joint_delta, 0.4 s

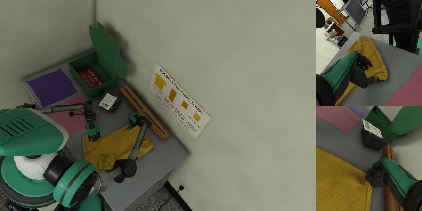R joints 51 21 -42 52 74 -61 -57, 605 -141 20, 1 2 -100, 46 89 2, 0, tips 17 48 121, 16 59 126, 4 51 123, -13 50 122, -27 52 109. L joints 41 24 -54 91 79 -90 -78, 363 11 43, 0 1 -100, 64 77 1, 30, tips 14 -24 124, 22 -69 127, 4 -69 125, -13 -69 121, -27 -71 109. Torso joints 311. Base. Camera -166 -467 1534, 55 14 -82, 51 -84 19

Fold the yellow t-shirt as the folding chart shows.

Rt502521488i503479492m500496498r500501500l500501500 L497497499477500507473510t501504501i499495499m500495500r500495500l500495500 B500500500
